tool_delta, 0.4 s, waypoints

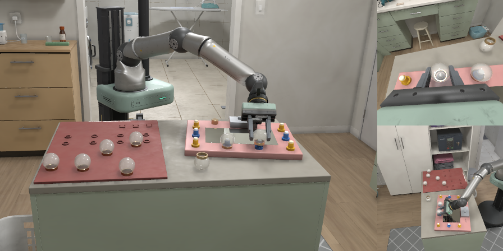R 244 496 1228, -3 58 -82, -100 0 3, 44. Base. Camera 563, 1 35 94, 100 -3 0

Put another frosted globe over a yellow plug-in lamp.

R476500517500500500489 B500500500
